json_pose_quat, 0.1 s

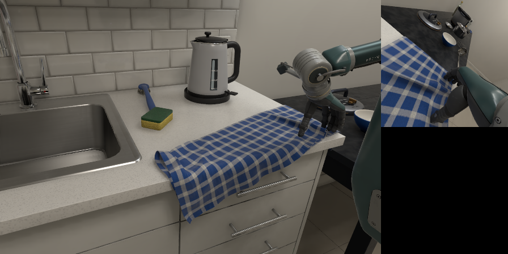R 446 -254 16, 0 -1 -100, 9 -100 1, 94, tips 16 -13 122, 21 96 125, 4 97 125, -13 96 122, -28 96 106. Camera -32 380 354, 81 -39 -44, -41 -91 3
{"arm": {"position": [0.446, -0.254, 0.016], "rotation": [0.003, 0.999, 0.046, 0.000], "gripper": 0.094, "thumb": [0.016, -0.013, 0.122], "index": [0.021, 0.096, 0.125], "middle": [0.004, 0.097, 0.125], "ring": [-0.013, 0.096, 0.122], "little": [-0.028, 0.096, 0.106]}}

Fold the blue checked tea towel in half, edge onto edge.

{"arm": {"position": [0.445, -0.255, 0.015], "rotation": [0.002, 0.999, 0.046, 0.000], "gripper": 0.090, "thumb": [0.015, -0.005, 0.124], "index": [0.021, 0.097, 0.125], "middle": [0.004, 0.103, 0.125], "ring": [-0.013, 0.098, 0.122], "little": [-0.028, 0.098, 0.105]}}
